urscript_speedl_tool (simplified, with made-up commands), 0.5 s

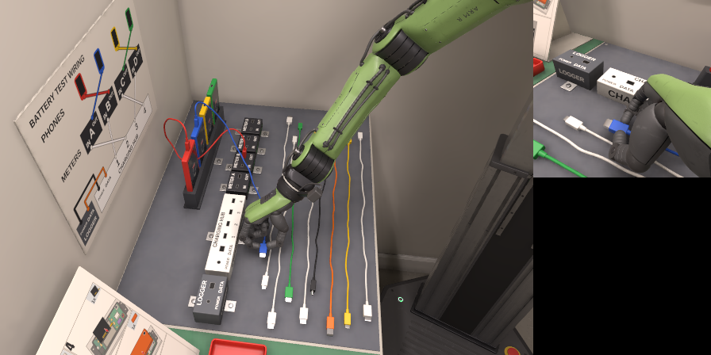R -8 807 547, 1 91 -42, -100 1 0, 4, tips 19 32 107, 18 58 109, 7 44 64, -10 41 56. Base. Camera 824, 0 73 69, 100 0 0

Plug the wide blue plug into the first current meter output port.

speedl(in_tool([0.004, -0.001, -0.009, 0.00, -0.01, -0.05]), a=5)
rq_move(255)
set_thumb([0.000, 0.000, 0.000])
set_index([0.000, 0.000, 0.000])
set_middle([0.000, 0.002, -0.001])
set_ring([0.000, 0.002, -0.001])
set_base([0.000, 0.000, 0.000])
